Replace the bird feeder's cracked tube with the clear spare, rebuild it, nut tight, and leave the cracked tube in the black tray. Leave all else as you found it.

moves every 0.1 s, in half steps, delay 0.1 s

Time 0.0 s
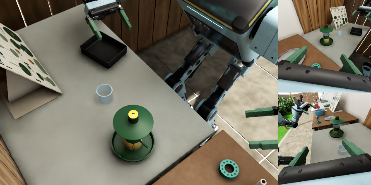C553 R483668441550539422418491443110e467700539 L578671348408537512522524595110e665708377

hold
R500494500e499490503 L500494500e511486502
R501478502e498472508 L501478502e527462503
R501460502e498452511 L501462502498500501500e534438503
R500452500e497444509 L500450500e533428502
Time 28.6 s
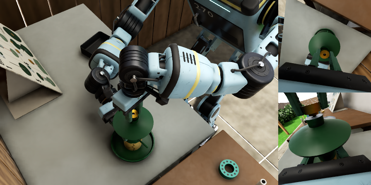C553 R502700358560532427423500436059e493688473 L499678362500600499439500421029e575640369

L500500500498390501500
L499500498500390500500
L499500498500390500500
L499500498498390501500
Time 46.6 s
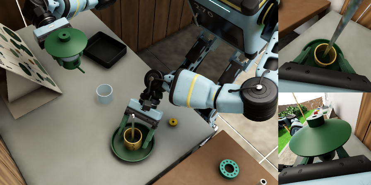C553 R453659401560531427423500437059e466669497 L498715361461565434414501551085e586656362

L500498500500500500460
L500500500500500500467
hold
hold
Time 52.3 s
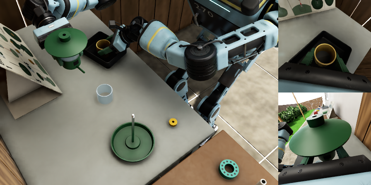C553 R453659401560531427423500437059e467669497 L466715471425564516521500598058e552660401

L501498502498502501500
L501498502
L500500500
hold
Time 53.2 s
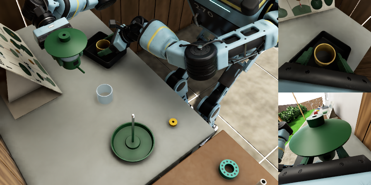C553 R453659401560531427423500437059e467669497 L467713471425564516522501598075e552659401

L518434477500494500500
L522444451500484500500
L524468422500476500510
L527482401500470500500
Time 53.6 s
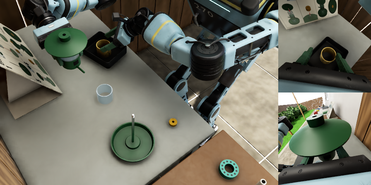C553 R453659401560531427423500437059e467669497 L470702463424564510514501599075e554652394

L530490389500464500500
L531500386502462499500
L531510386502464499500
L531522386500464500500
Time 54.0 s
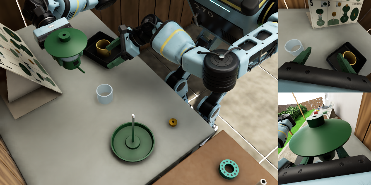C553 R453659401560531427423500437059e467669497 L476700439424565491488500599085e561651383

L530526392500464500500
L527524409500470500500
L520518430500478500500
L512512460500486500500
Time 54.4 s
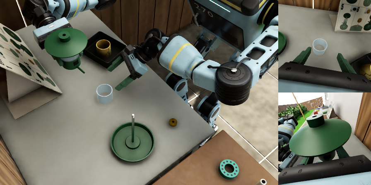C553 R453659401560531427423500437059e467669497 L481705417428565474465500594085e570654374

L504504485
hold
hold
hold
L494506499
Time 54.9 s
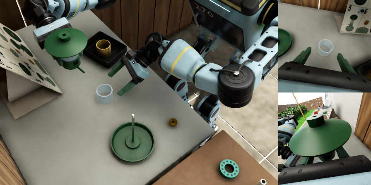C553 R453659401560531427423500437059e467669497 L482706414430565470461500592085e571655373

L487512495e491502508
L476524490e488504511
L466530487e484512516
L464536486499500498500
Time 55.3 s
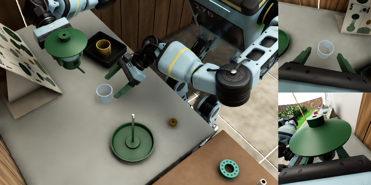C553 R453659401560531427423500437059e467669497 L478710412430565470461500592085e570655374

L464532486
L474524491
L485514496
L494506499
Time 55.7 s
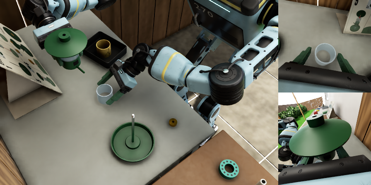C553 R453659401560531427423500437059e466669497 L471716410430565470461500592085e567659378

hold
hold
L500500500498500501460
L500500500498500501460
L500500500500500500463
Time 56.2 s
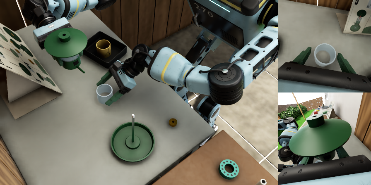C553 R453659401560531427423500437059e467669497 L471716410430564470461501592082e567659378

hold
hold
hold
L500494500
L500486500
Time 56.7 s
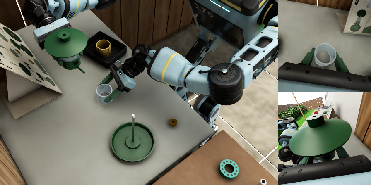C553 R453659401560531427423500437059e467669497 L471716410430564470461501592059e567659378

L502470499500498500500
L504452495500496500500
L511438480500490500500
L523430462500480500500
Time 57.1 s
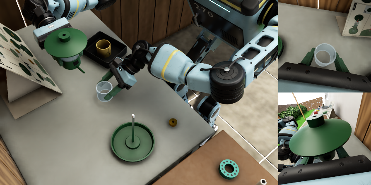C553 R453659401560531427423500437059e467669497 L471710409430564469460501591059e567656377

L533424446500472500500
L540420435500466500500
L543416432500464500500
L543414429500462500500
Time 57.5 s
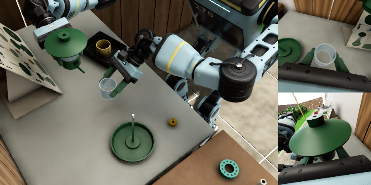C553 R453659401560531427423500437059e467669497 L477694398437564456443501582059e571647373

L543416429500462500500e523452484
L544416430500462500500e519450489
L542422437500466500500e520454491
Re502502499 L534438447500472500500
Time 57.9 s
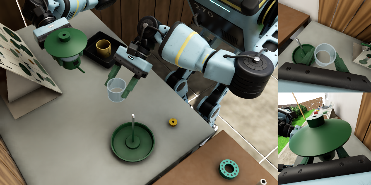C553 R453659401560531427423500437059e467669497 L486676383452564440423500563059e575637369

L524458464500480500500
L512480482500490500500
L503486493498496501500
hold
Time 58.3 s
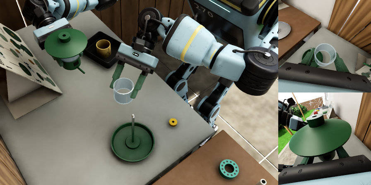C553 R453659401560531427423500437059e467669497 L491666374461564434414500551059e578632368

hold
hold
hold
L506500488
L515502475
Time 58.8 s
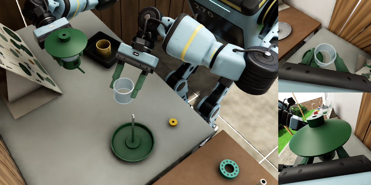C553 R453659401560531427423500437059e467669497 L491666374461564433414500551059e578632368

L525502456
L532502444e546498471
L529506451e542498476
L522516468
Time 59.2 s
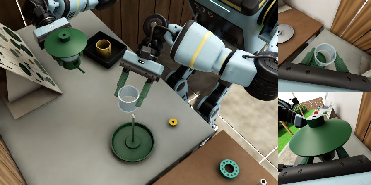C553 R453659401560531427423500437059e467669497 L496666365461564434414500551059e585633363

L510542486
L501572494
L499596498
L500608500
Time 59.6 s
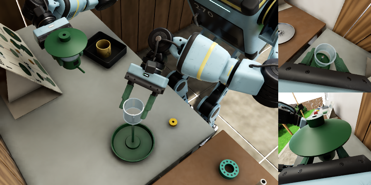C553 R453659401560531427423500437059e467669497 L498675361461564434414500551059e588637361

L500614500
L500608500e492552506
L500596500e495546506
L500578500e493538507
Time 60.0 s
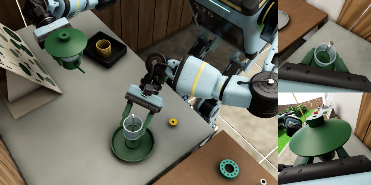C553 R453659401560531427423500437059e467669497 L498699361461564434414500551059e587649361

L500550500
L501522502500500500500
L500506500
hold
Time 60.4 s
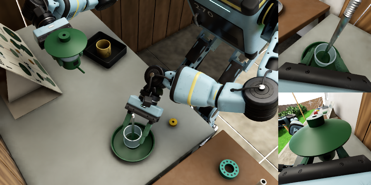C553 R453659401560531427423500437059e467669497 L498710361461564434414500551059e586655362

hold
hold
L503504501
L503510501
L502514499
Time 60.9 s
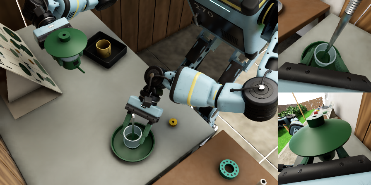C553 R453659401560531427423500437059e467669497 L498711361461564434414500551059e586656362

L500516500
L501516502
L501514502
L500508500
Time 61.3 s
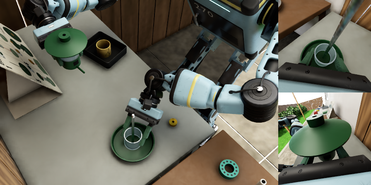C553 R453659401560531427423500437059e467669497 L498714361461564434414500551059e586657362

L500504500500500500523
hold
L500502500499502498500
hold
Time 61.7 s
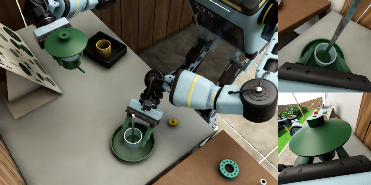C553 R453659401560531427423500437059e467669497 L499715361461564434414500551074e586658363

hold
hold
hold
hold
L505490511
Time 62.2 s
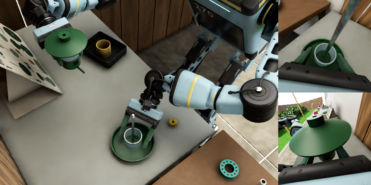C553 R453659401560531427423500437059e467669497 L498715361461564434414501551082e586658363

R502498499 L513478523
R512498492 L523462540502498499500
R525500480 L533456550506498498500
R545502464 L539466546512494496500
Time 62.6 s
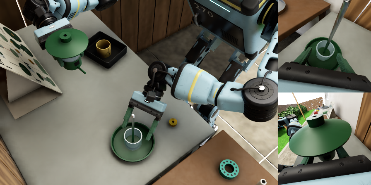C553 R454659400560531427423500436059e467669497 L502709367462565434414501551082e587656362

R564502448 L543484534522490492468
R576502440 L540502523529488490500
R578502437500500500500 L543510516534486489500
R578502437 L544512518535486491500
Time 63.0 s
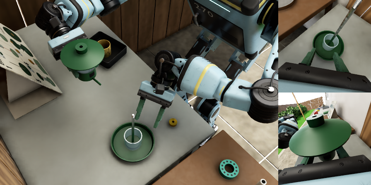C553 R468659388560531427423500437059e470672492 L511707374471577444410498545051e590654360

R580500437 L544512518535486491500e526500489
R580502437 L543512516535486488500
R576502438 L543510516535486488500
R574502439500500500500 L543510516534486489500
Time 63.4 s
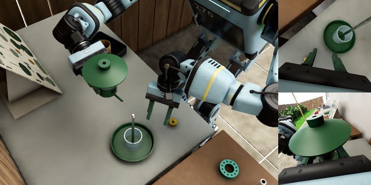C553 R485660374560532427423500437059e476673483 L521709377483591463406496534050e596655357

R569504442 L544510518534486489500
R559508452 L544510518536486489500
R545512464 L541508518534486489500
R532514476 L533506516528488491500
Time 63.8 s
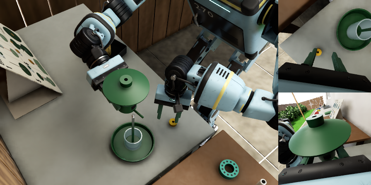C553 R499662362560532427423500436059e482672473 L531711381494599487403497523050e603657355

R520514484 L525504512522490492500
R510508493 L516504506514494495500
R505502497 L507500503
hold
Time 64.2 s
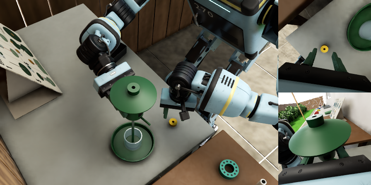C553 R502664358560532427423500437059e485673471 L535712383500600500401500517050e608659354

L500500500500500500500
L500500500
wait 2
R498502501
R498504501
R498510501
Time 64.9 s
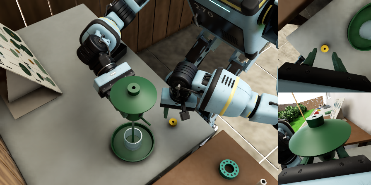C553 R502664358560532427423500437059e485673471 L536712383500600500401500517050e608659354

R500514500
R500522500
R500532500
R500548500
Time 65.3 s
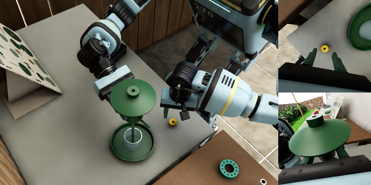C553 R502668358560532427423500437059e486674471 L536712383500600500401500517050e608659354

R500560500e517532503
R501564502
R501566502
R500558500
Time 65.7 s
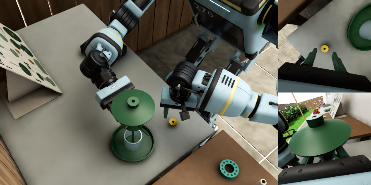C553 R502681358560532427423500436059e489681472 L536712383500600500401500517050e608659354

R500548500
R500540500
R500538500
R500534500 L500506500500506500500
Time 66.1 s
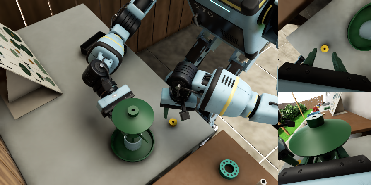C553 R502692358560532427423500436059e491685473 L536712383500600500401500517050e608659354

R500530500 L500512500500512500500
R498528501 L500520500500518500500
R499522503 L501526497499522498500
R500514500 L501530497499516498500
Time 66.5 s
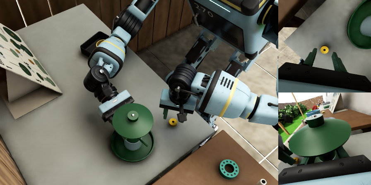C553 R502698358560532427423500436059e493687473 L536715383500600500404500527050e608660354

R500508500 L500528500500508500500
R500504500 L500522500
L500518500500502500460
L500510500500500500460
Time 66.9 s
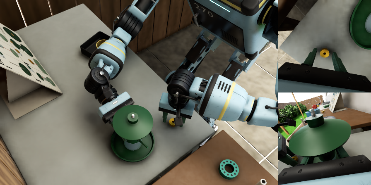C553 R502700358560532427423500436059e493687473 L536721382500600500405501532050e608663355

L500502500500500500460
L500498500500500500466
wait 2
L500498500
L500490500
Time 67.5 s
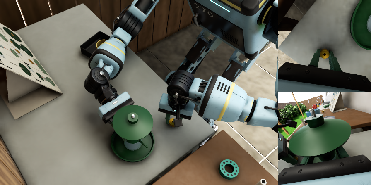C553 R502700358560532427423500436059e493687473 L536721382501600500405501533028e608664355

L500478500
L500464500500498500500
L499454498500492500500
L495450496500464500500e495474496
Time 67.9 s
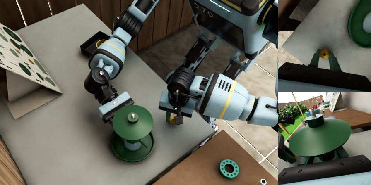C553 R502700358560532427423500436059e493687473 L535717382500600500405501532028e608662355

L492448496500434500500e489474498
L489446495500414500500e487476499
L489446495500402500500
L488444494498396501500
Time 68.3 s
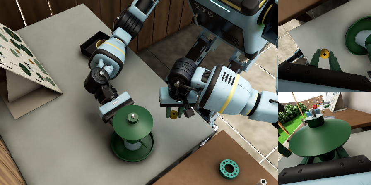C553 R502700358560532427423500436059e493687473 L534706381501600500401501490028e606657354

L488446494500396500500
L488446494500396500500
L488444494500396500500e490466500
L490444492500396500500e490446500
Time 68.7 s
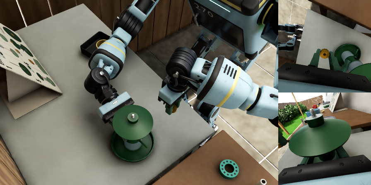C553 R502700358560532427423500436059e493687473 L531694380500600500436500423028e603653355

L488444494501396502500e493450500
L488444494501396502500e492450503
L488446494500396500500e493444505
L487448492500398500500
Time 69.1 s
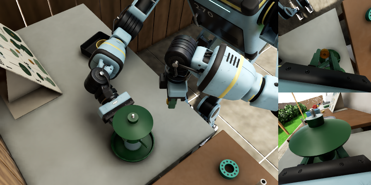C553 R502700358560532427423500436059e493687473 L529682378500600500509500400028e601642355

L482456488500396500500
L474470479500396500500
L465484473500398500500e474484511
L460494470500396500500e472486512
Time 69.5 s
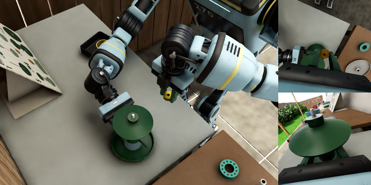C553 R502700358560532427423500436059e493687473 L524673376500600500576500435028e598635357

L456498467500396500500e466490514
L456500465500396500500e465494517
L456500465498396501500e464494518
L456500465498396501500e460494520
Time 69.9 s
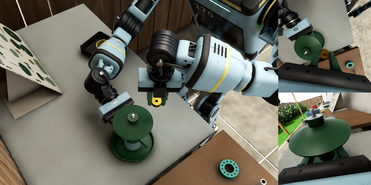C553 R502700358560532427423500436059e493687473 L515672369501600501600499508028e591632360

L457500466500398500500e463494523
L463500472500404500500e464494522
L471500479500414500500e469498519
L481498486498444501500e482498513
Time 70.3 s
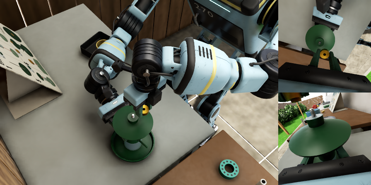C553 R502700358560532427423500436059e493687473 L506672362500600501567499574028e582631365

L491500494498474501500e492496506
hold
L500498500500498500500
hold
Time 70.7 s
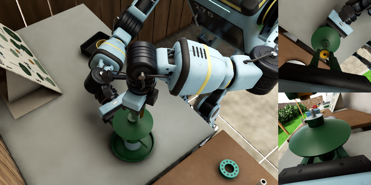C553 R502700358560532427423500436059e493688473 L503672360500600500545500590028e580631367

hold
L497502502
L492506506
L487510509
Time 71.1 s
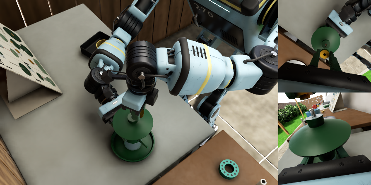C553 R502700358560532427423500436059e493688473 L503672360500600500544500590028e579631367

L482512510499500498500
L486510507
L492508506
L497508502
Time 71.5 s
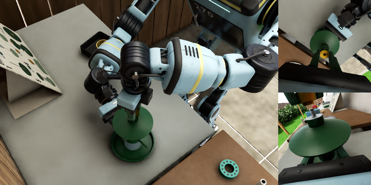C553 R502700358560532427423500436059e493688473 L500675362501600500544500590028e576632369

L500510500
L500512500
L500514500
L500514500
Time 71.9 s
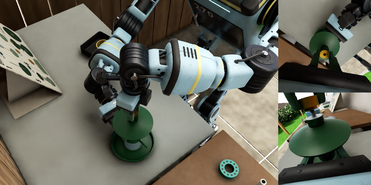C553 R502700358560532427423500436059e493688473 L499676362500600499544500590028e576633369

L500506500500508500500
L500506500500544500500
L500506500500586500500
L502506499500606500500e503498498
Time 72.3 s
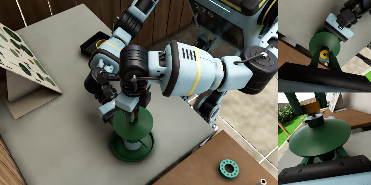C553 R502700358560532427423500436059e493688473 L499678362500600499556501583028e576634369

L502506499500610500500
L500506500500608500500
L500506500500608500500
L500506500500610500500
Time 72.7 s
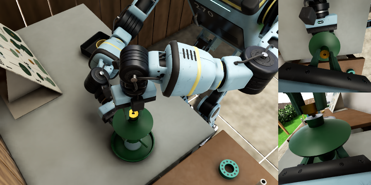C553 R502700358560532427423500436059e493687473 L499678362500600499598500519028e576634369

L500506500500610500500e502500499
L500506500500610500500
L500506500500610500500
L500506500500610500500
